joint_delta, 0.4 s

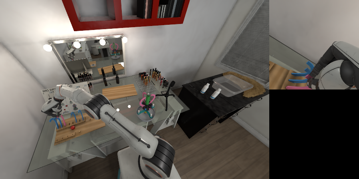R joints -39 63 46 28 55 -86, 627 619 172, 2 10 -99, 6 99 10, 0, tips 21 55 176, 23 75 178, 9 62 91, -14 59 81, -31 59 73. Torso joints 559. Base. Camera 20 131 873, 68 -25 -69, -34 -94 0

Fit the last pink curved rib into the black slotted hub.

R500479484466534523500t504528488i506472487m500502498r499502499l501500500 B500500500
